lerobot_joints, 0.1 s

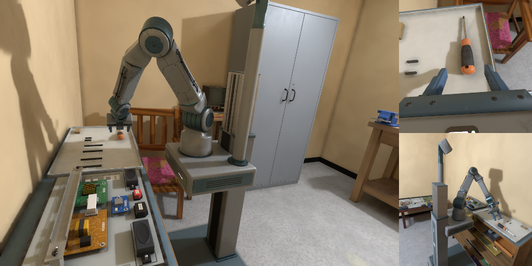R joints -36 37 -62 137 -47 14 -61, 375 -258 71, -3 -70 -71, -100 3 1, 71. Torso joints 486. Base. Camera 434 863 417, -39 -87 -30, -92 38 9
{"j1.pos": -35.6, "j2.pos": 37.3, "j3.pos": -62.5, "j4.pos": 137.2, "j5.pos": -46.7, "j6.pos": 14.3, "j7.pos": -61.0, "grip.pos": 64, "t1.pos": 485.7, "forward.pos": 0.0, "left.pos": 0.0, "turn_left.pos": 0.0}

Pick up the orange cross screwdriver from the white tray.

{"j1.pos": -32.2, "j2.pos": 41.3, "j3.pos": -62.6, "j4.pos": 136.9, "j5.pos": -47.9, "j6.pos": 8.9, "j7.pos": -60.5, "grip.pos": 42, "t1.pos": 485.6, "forward.pos": -0.2, "left.pos": 0.0, "turn_left.pos": 0.0}
